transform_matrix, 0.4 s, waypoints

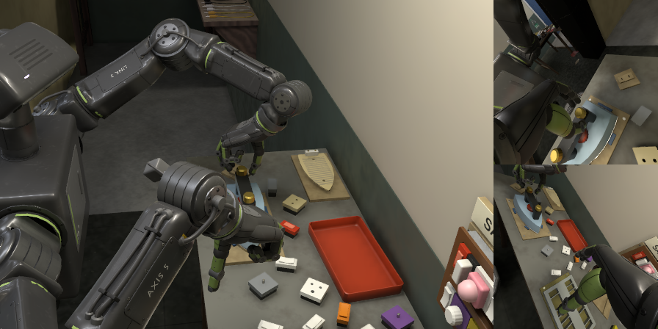R 377 -274 213, 0 0 -100, 82 57 0, 96, tips 15 -12 123, 23 106 124, 6 106 125, -10 40 66, -21 39 60. L 437 115 129, -1 0 -100, 86 -51 0, 36, tips 15 -21 125, 23 -73 126, 7 -72 125, -10 -40 66, -22 -39 59. Base. Camera 271 -856 782, 15 82 -55, 99 -16 3
right matrix: -0.571 0.821 -0.003 0.377 0.821 0.571 0.005 -0.274 0.006 0.000 -1.000 0.213; gripper: 0.096; thumb: 0.015 -0.012 0.123; index: 0.023 0.106 0.124; middle: 0.006 0.106 0.125; ring: -0.010 0.040 0.066; little: -0.021 0.039 0.060
left matrix: 0.512 0.859 -0.006 0.437 0.859 -0.512 -0.002 0.115 -0.005 -0.004 -1.000 0.129; gripper: 0.036; thumb: 0.015 -0.021 0.125; index: 0.023 -0.073 0.126; middle: 0.007 -0.072 0.125; ring: -0.010 -0.040 0.066; little: -0.022 -0.039 0.059
base: 0.000 0.000 0.000

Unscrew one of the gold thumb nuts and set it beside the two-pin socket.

right middle: 0.005 0.106 0.125; ring: -0.010 0.040 0.067
left matrix: 0.510 0.860 -0.007 0.437 0.860 -0.510 0.001 0.115 -0.002 -0.006 -1.000 0.127; gripper: 0.026; thumb: 0.015 -0.026 0.124; index: 0.023 -0.067 0.126; middle: 0.007 -0.067 0.125; ring: -0.010 -0.040 0.065; little: -0.021 -0.039 0.059
